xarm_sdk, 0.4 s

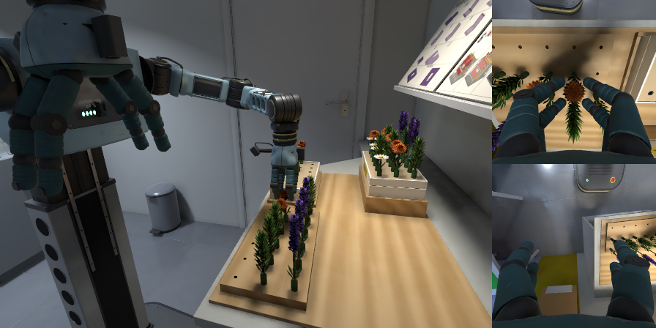R 439 -251 346, 0 0 -100, 0 100 0, 112, tips 19 -66 131, 19 66 131, -19 66 131, -19 -66 131. L 505 180 121, 0 0 -100, -9 100 0, 24, tips 18 20 130, 19 -20 131, -19 -20 131, -19 20 130. Base. Camera 685 -422 413, -41 85 -32, 91 42 -6
right.set_servo_cartesian([438.8, -251.3, 346.2, -180.0, -0.1, 180.0])
right.set_gripper_position(850)
right.move_thumb(18.6, -65.9, 131.1)
right.move_index(18.6, 65.7, 131.2)
right.move_middle(-18.6, 65.7, 131.2)
right.move_ring(-18.6, -65.7, 131.2)
left.set_servo_cartesian([505.1, 180.2, 120.9, 179.9, 0.1, -174.8])
left.set_gripper_position(182)
left.move_thumb(18.4, 20.2, 130.5)
left.move_index(18.6, -19.9, 130.9)
left.move_middle(-18.6, -19.9, 130.8)
left.move_ring(-18.6, 20.3, 130.4)
base.move(0.0, 0.0, 0.0)

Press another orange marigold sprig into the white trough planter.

right.set_servo_cartesian([438.7, -251.5, 346.2, -180.0, -0.1, 180.0])
right.move_thumb(18.6, -65.8, 131.2)
left.set_servo_cartesian([504.5, 180.3, 117.7, 179.9, 0.2, -174.8])
left.set_gripper_position(122)
left.move_thumb(18.5, 16.1, 131.2)
left.move_index(18.6, -14.7, 131.3)
left.move_middle(-18.6, -14.7, 131.3)
left.move_ring(-18.6, 16.1, 131.3)
base.move(0.0, -0.1, 0.0)
